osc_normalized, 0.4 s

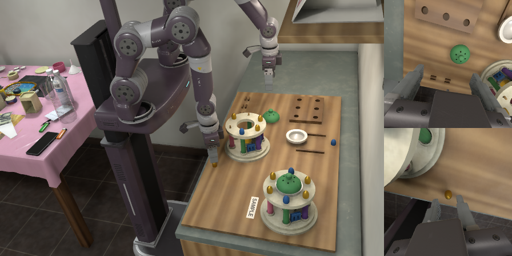R 296 -142 63, -1 0 -100, 44 -90 0, 34. L 447 218 171, 0 0 -100, 6 -100 0, 94. Base. Camera 673 -1109 944, -34 74 -58, 94 31 -14

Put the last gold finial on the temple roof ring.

[0.005, 0.001, -0.091, 0.000, 0.000, 0.000, 0.27, 0.000, 0.000, 0.000, 0.000, 0.000, 0.000, -1.00, 0.000, 0.000, 0.000]
